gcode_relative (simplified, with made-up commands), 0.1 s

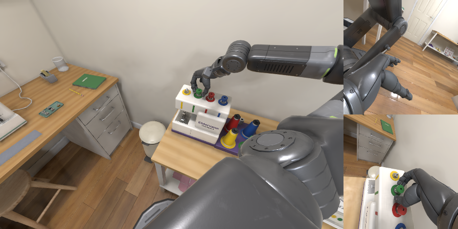R 360 -438 1023, -1 -1 -100, 100 -2 -1, 33, tips 15 23 124, 24 70 126, 6 71 126, -10 41 63, -22 40 56. L -83 334 539, -77 44 -47, 51 86 -3, 96, tips 15 12 123, 21 -106 124, 4 -106 125, -13 -107 122, -28 -104 102. Base. Head -37 49. Camera 58 -49 1419, 51 -40 -76, -61 -80 1

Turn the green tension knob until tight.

T1 G91 G1 X0.2 Y-0.6 Z0.0 A-0.1 B-0.2 C7.4 S32.7
T1 M100 (ring) 0.4 -0.7 0.9
